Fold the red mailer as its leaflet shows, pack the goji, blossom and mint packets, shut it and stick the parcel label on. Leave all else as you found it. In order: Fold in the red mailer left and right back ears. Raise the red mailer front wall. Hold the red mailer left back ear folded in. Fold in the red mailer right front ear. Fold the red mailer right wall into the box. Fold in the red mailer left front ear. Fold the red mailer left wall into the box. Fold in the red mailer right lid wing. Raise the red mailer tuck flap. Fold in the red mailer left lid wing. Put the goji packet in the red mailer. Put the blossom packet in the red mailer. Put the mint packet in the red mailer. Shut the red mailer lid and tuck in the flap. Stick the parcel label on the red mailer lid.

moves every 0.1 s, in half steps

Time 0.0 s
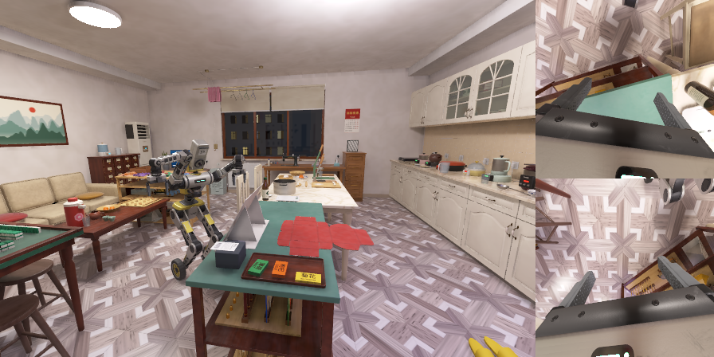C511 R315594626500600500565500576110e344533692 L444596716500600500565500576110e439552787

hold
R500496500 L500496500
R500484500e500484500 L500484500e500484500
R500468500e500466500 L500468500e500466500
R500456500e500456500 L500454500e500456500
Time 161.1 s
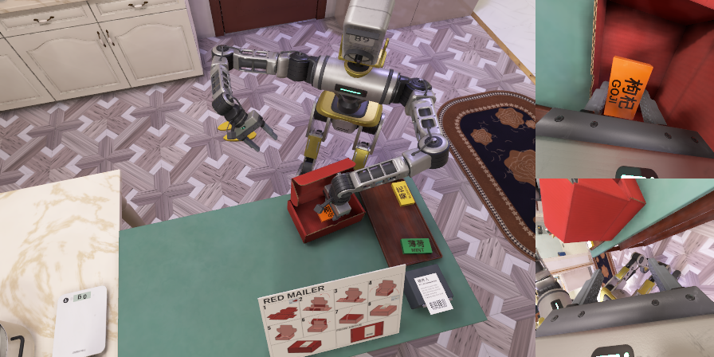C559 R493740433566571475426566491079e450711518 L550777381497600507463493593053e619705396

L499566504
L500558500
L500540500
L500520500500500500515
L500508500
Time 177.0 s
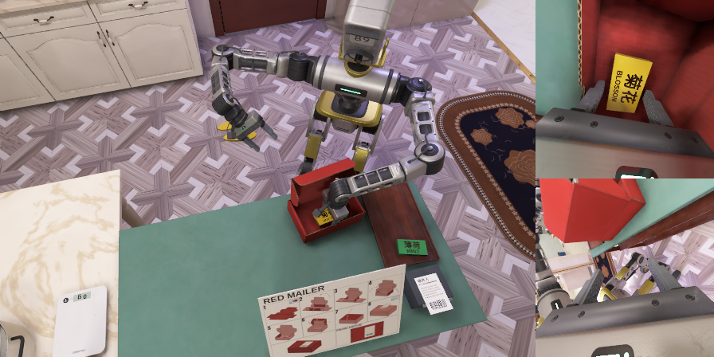C559 R493740433566571475426566491079e450711518 L550784381497600507463493593068e619712395

L511406494
L545404491
L579434490
L603464488e597474509
L613482485
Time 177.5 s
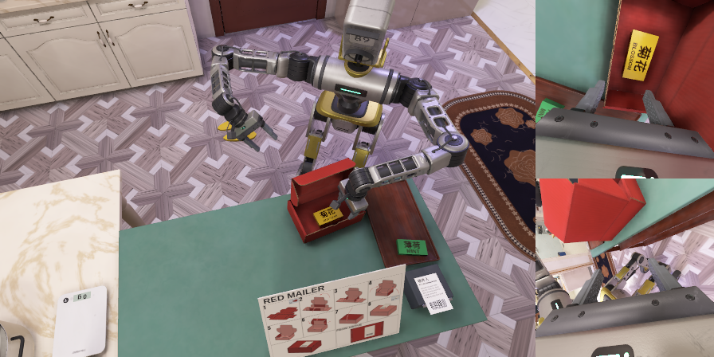C559 R493740433566571475426566491079e450711518 L565765378497600506463493593068e635702397

L614492476500506500500
L612496467498514498500
L608502453498520498500
L602504442498526498500
L601506436496530499500
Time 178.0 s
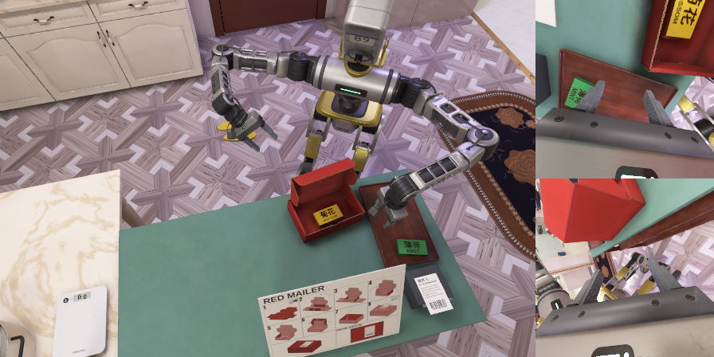C559 R493740433566571475426566491079e450711518 L595764368498600505477495597068e658704402

L599508434494532499497e539506518
L597510434493532497500
L592518437495530497500
L568552455496522499500
L540580474498514500500
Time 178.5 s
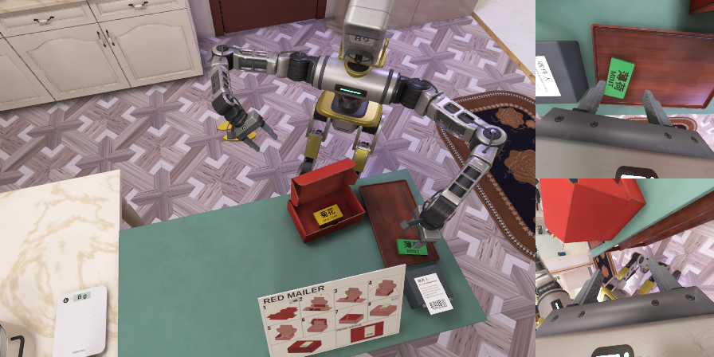C559 R493740433566571475426566491079e450711518 L619770352500600501503499600065e666708406

L519560489
hold
hold
hold
L495526497
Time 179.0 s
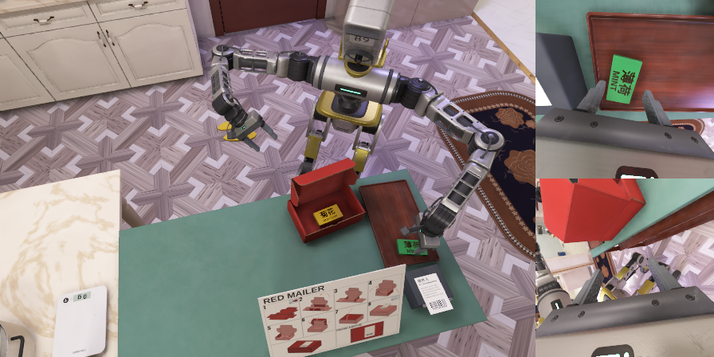C559 R493740433566571475426566491079e450711518 L621778350500600501506499600065e666711406

L493550495
L493552497
L496540499498500500500
L500530500
L500524500
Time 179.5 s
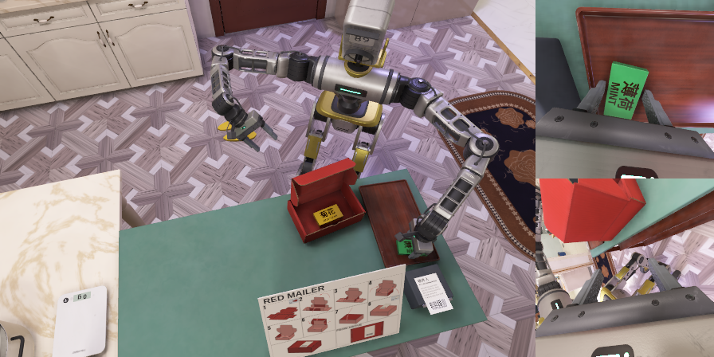C559 R493740433566571475426566491079e450711518 L620789350500600500506500600065e664715404

L500514500
hold
L500500500500500500482
hold
hold
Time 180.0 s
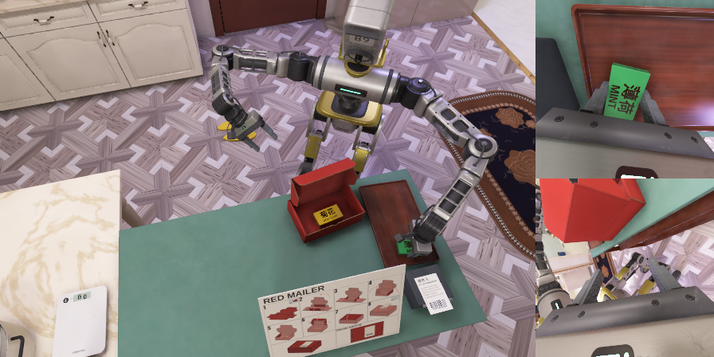C559 R493740433566571475426566491079e450711518 L620791350500600500506500600053e663716404

hold
L500500500500500500492
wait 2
L500446500
L496392503e509454507
L476378516502492500500
L451400534504484499500
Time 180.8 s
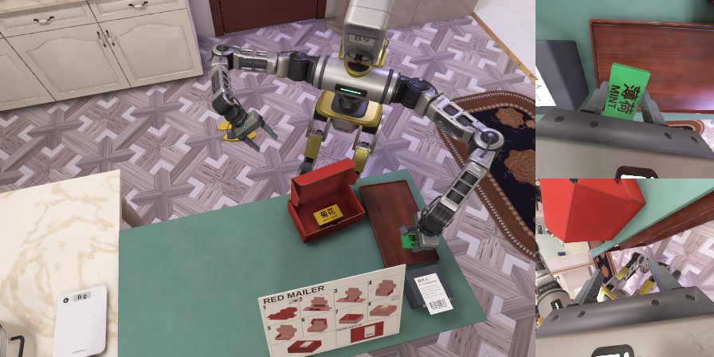C559 R493740433566571475426566491079e450711518 L618773351500600500503500600053e665709405

L419438551504476499500
L399472564506470501500
L389490570506466501500
L387494570506466501500e444482478
L384496564504470501500e434480478
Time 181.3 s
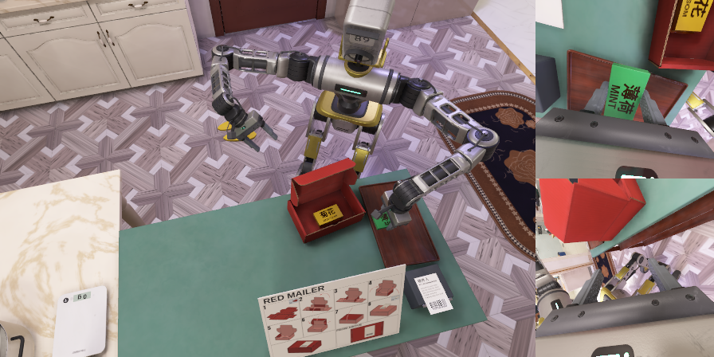C559 R493740433566571475426566491079e450711518 L592764368499600505476495597053e655703401

L381498555504474501500
L377504539504482501500
L374508523502490502500
L371510514
L378512509
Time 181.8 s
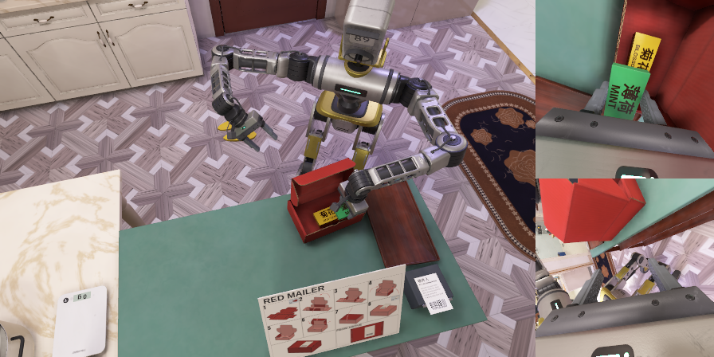C559 R493740433566571475426566491079e450711518 L558765377498600507463493592053e628703396

L424508504
hold
hold
hold
L500500500
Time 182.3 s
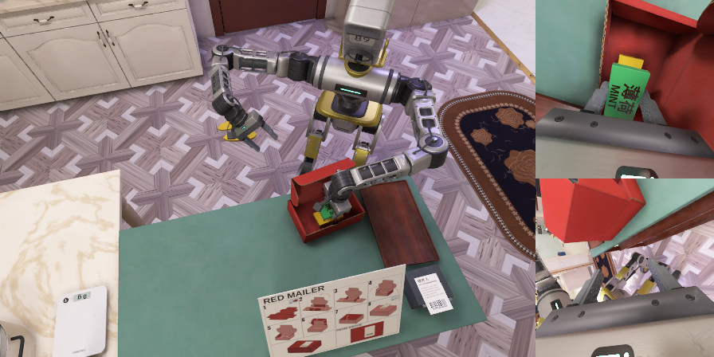C559 R493740433566571475426566491079e450711518 L549766378497600507463493593053e619704396

hold
L499512504
L496532513
L494550515
L497562507
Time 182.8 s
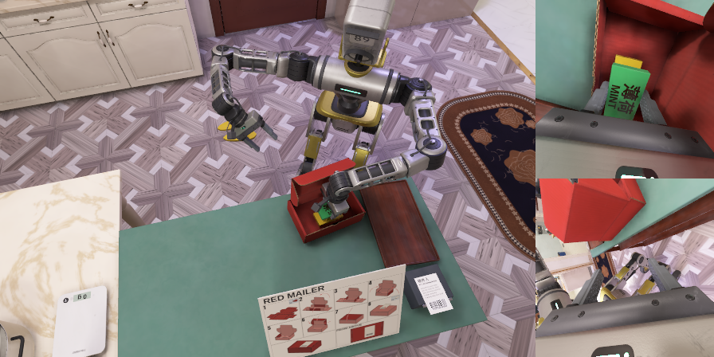C559 R493740433566571475426566491079e450711518 L548772380497600507463493593053e618707396

L500558500
L500540500e494516499
L500520500500500500515e496502501
L500508500
hold
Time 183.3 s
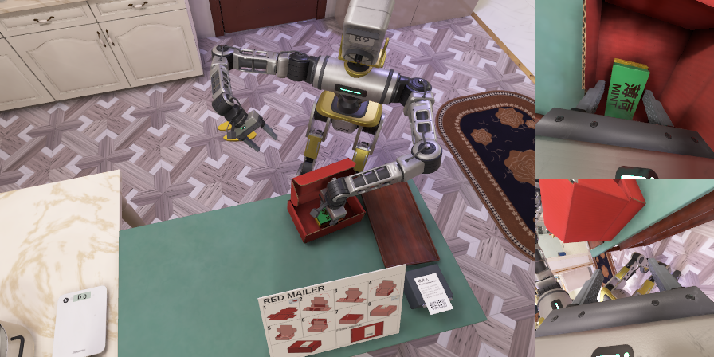C559 R493740433566571475426566491079e450711518 L548782380498600507463493593068e617711396

hold
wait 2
R532536473500492500480 L508448497
R563570446502484500461 L523404494
R577586436502480500500 L561412489
R575584434502482500480 L601448487
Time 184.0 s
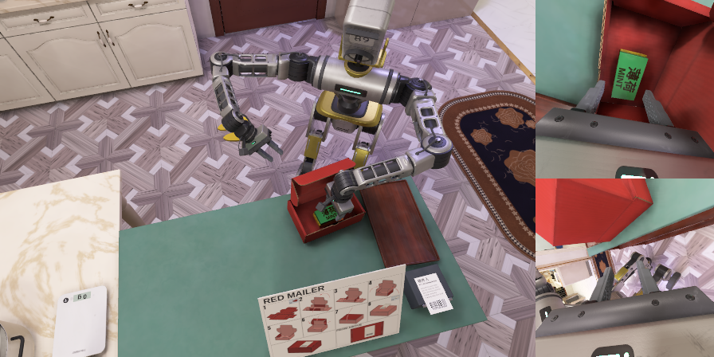C559 R501749425568571481427567486040e449711504 L552769379497600506463493593068e624703396

R575586434502482500500 L617462486501498506500
R575586436500482500480e529520384 L605458486504498514497
R575584436500482500500 L555428490510496529500
R569578437500482502500 L499394494515492544500
R548550446 L466378501515492546500
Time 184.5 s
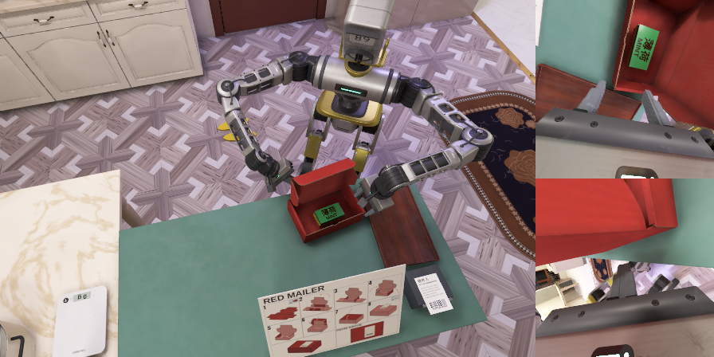C559 R523774406570571496431567473000e458718473 L573750376476596512462479590065e651701400

R526518460500498500500 L455376509512494539500
R509500478 L451378524508496525500e487464506
R503500491 L449388534504498514500e470452505
L438406542
L420430549
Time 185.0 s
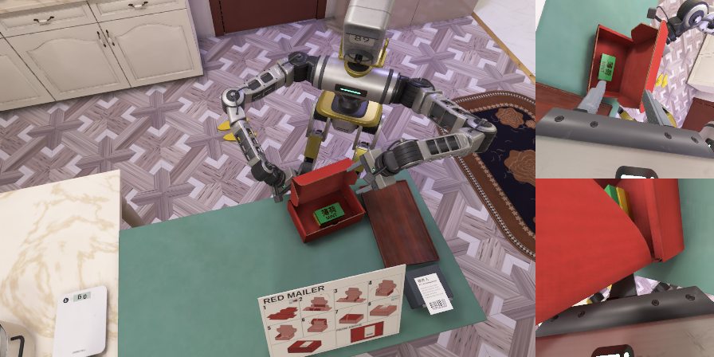C559 R527776401570571497431567473000e462719467 L561721381456588517465466587065e646691402

L401468552
L391502551
L391530551
L402542547
L442530529e456500501
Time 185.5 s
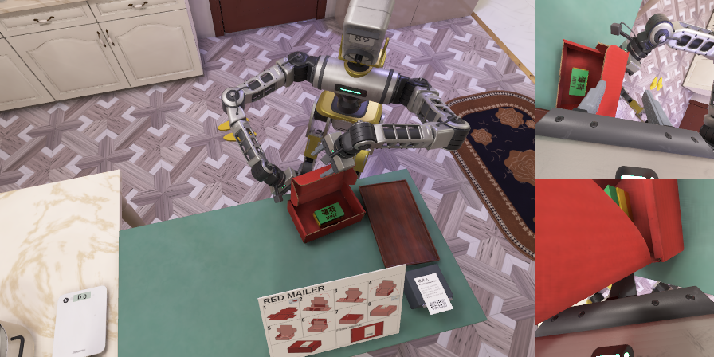C559 R527776401570571497431567473000e461719467 L531720396457589517465466587065e624688400

L481512509e486496502
hold
hold
hold
hold
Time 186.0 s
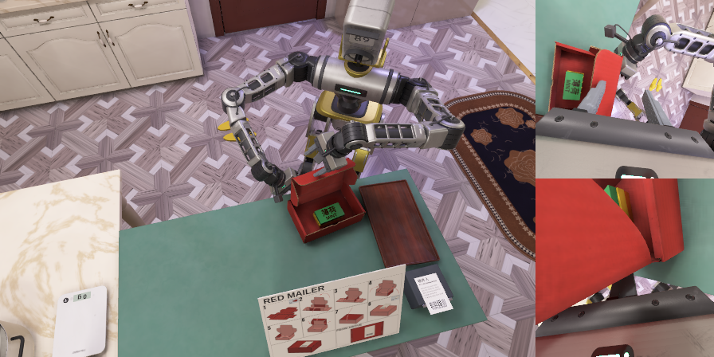C559 R527776401570571497431567473000e461720467 L529721398456588517465466587065e623687401

R500500502 L500520500
L501538496
L514544470489500496500
L525544439478500489500
L529550427472500488500
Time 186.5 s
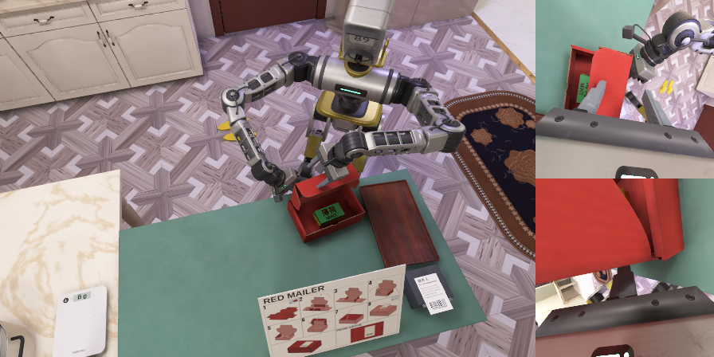C559 R527776401570571497431567473000e461719467 L532731389460592507464477590065e624690400

L529560427470500488490
R500500500 L528570431470500488500
L525576438476500489500
L518574457493500495507
L510570474511500504500
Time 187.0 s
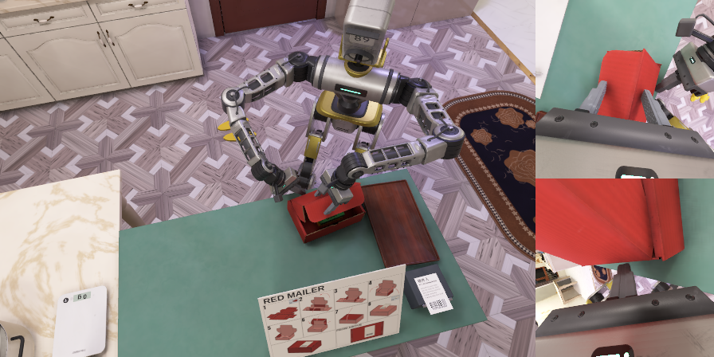C559 R527776401570571497431567473000e461719468 L538748375467594491463497593062e626695398

L506560487524500511500
L501552496530500512497
L498542502530500510496
L497534505528500510496
L497528507524500511500
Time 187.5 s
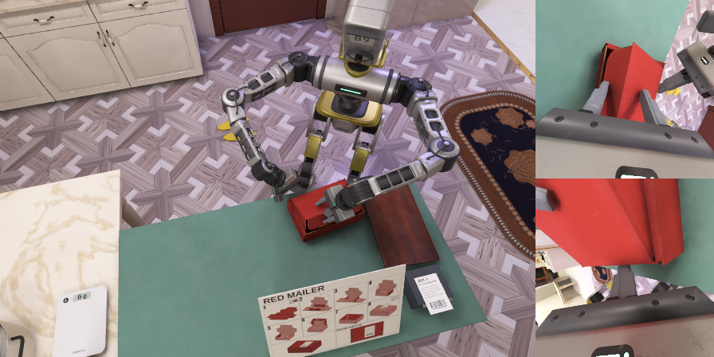C559 R527776401570571497431567473000e461719468 L539761372458589514465469589056e628708395

L497524507520500509500
L497520505513500506500
L498518502509500503500
L498514500
L500512498
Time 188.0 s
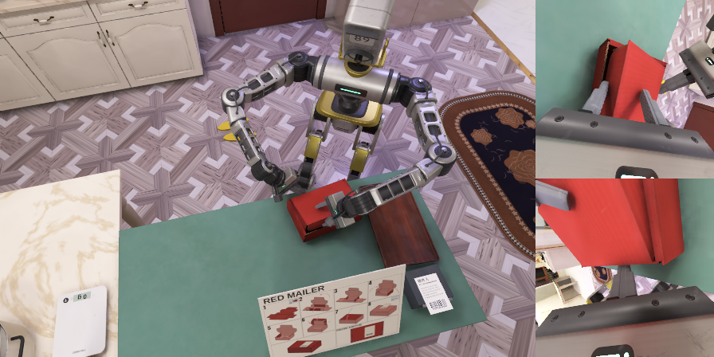C559 R527776401570571497431567473000e461719468 L539766372454586521466461586056e628714395

hold
hold
hold
L501508494489500496524
L504516487478500491530
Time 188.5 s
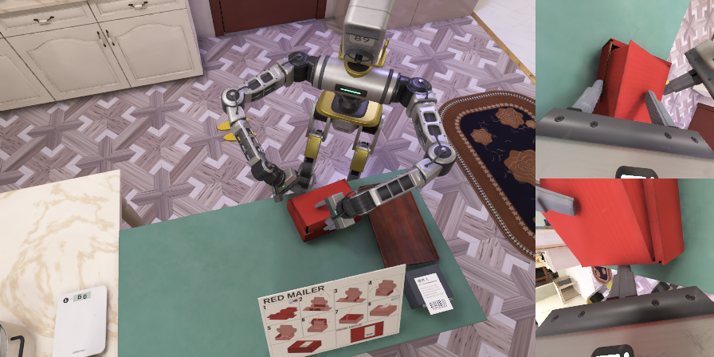C559 R527776401570571497431567473000e461719468 L540768371456588517465466587086e628714395

L504516485478500491500e500480502
L504516485481500493500
L504520487481500493500
L504524489483500493500
L503524493489500496500
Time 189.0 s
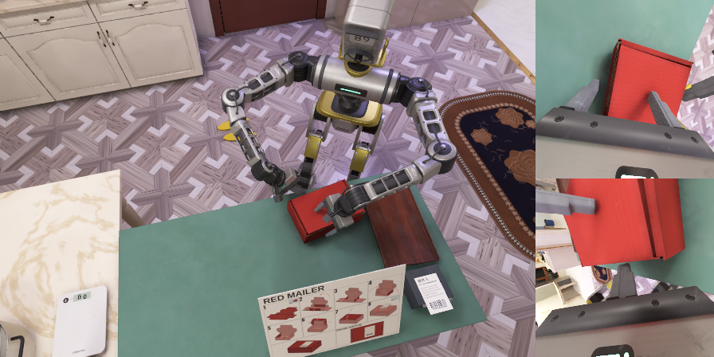C559 R527776401570571497431567473000e461719467 L541773368462593502464483592087e627710395

L501524496
L500516498
L500512500500500498500
hold
hold
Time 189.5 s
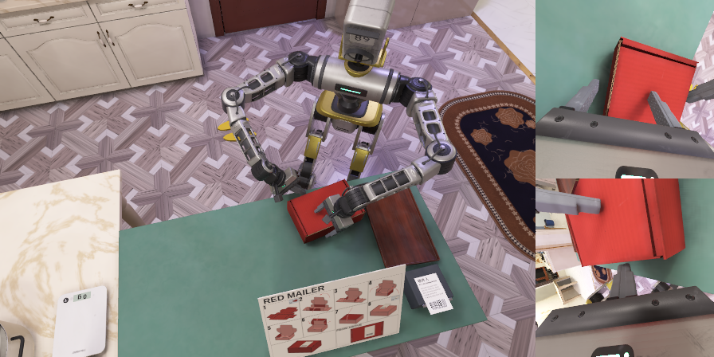C559 R527776401570571497431567473000e461719467 L541774368462592502464483592087e627711395

R475470508 L506464497498498500500
R453436513500498500500 L515420494501494504493
R445412508498498502500 L543410487507480517500
R448410502497498507510 L576440478517466530492
R444420515495502523508e487440534 L596464469520460537500
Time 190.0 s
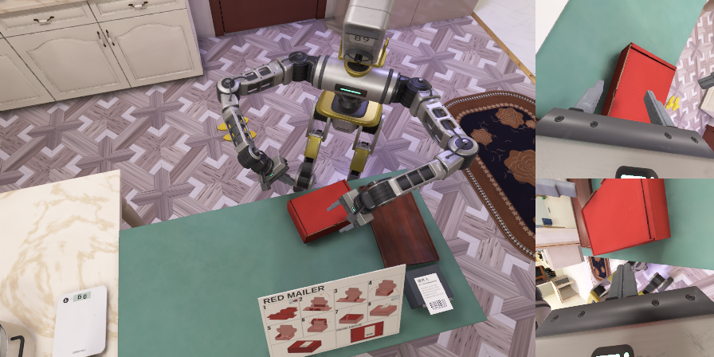C559 R515758403567574496429564471010e458712474 L553759364448585501451470582072e642707397

R437434540492506538514 L602474468520458539492
R433452563486508553500 L603478470520456539500e621526550
R435470575485508561508 L602480466522456541492e608524558
R435474579483508563500 L604480466522458541500
R441476574485508559500 L606478466520458539492
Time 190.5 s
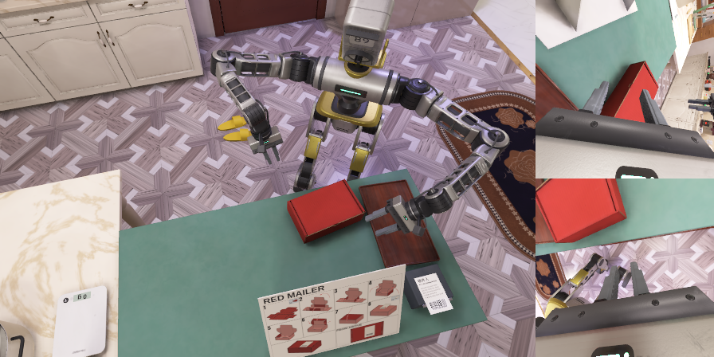C559 R499747419527595482407521471021e453699494 L578753356423564490442438553056e673715410

R463484546492506538500 L606476464520456539500
R486496516498502514500 L608480463520456539492
L609482461522456539500
L610478463520458539492
L610478463520458539500
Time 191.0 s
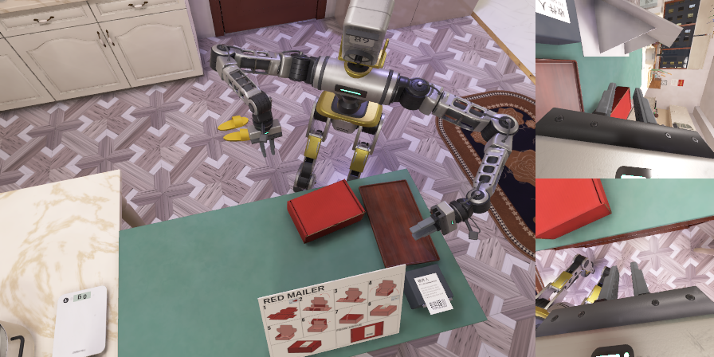C559 R494745425510597478404504473021e452697500 L611746345414534463458410513032e689719428

L611478461521456541492
L611478461521456541500
L606482466520460537500
L567488478512474523500
hold
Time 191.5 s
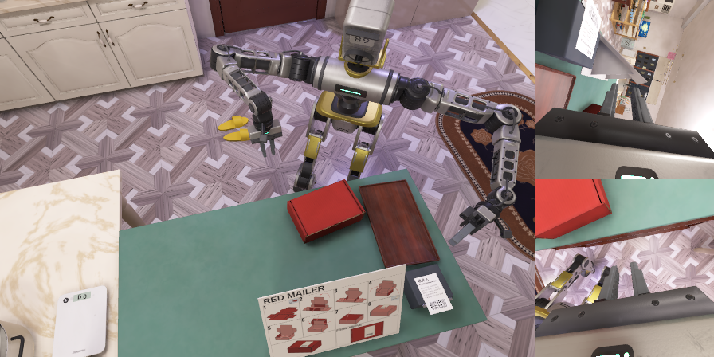C559 R494745425510597478404504473021e452697500 L634742337422518440486402490024e695718438

hold
L498500500500500500500
hold
B499500496
B498500489
L498500500 B497500481
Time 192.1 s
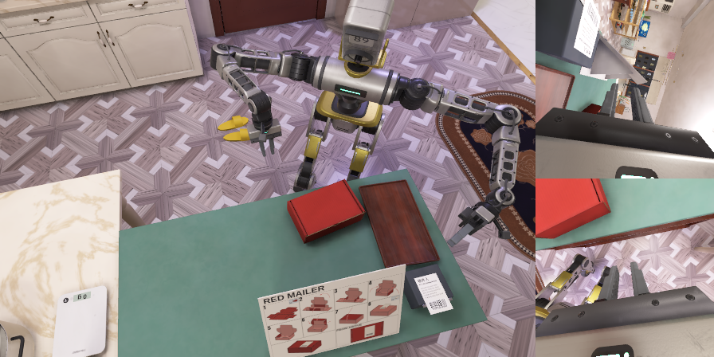C559 R493745426510597478403504474021e452697502 L632742336421517441486402490024e694718437

B497500474
L498500498 B496500466
R498500500500502500500 L498500498 B494500459
R498500502 B493500452
B492501446
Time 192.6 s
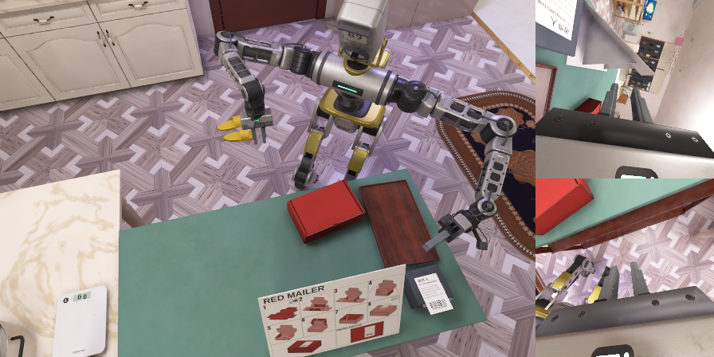C559 R486745439507597477401504487021e455697522 L613742333415517451485402491024e686718424

L498500500 B491501440
B491501435
B490500431
B489500427
R500500502 B489501423
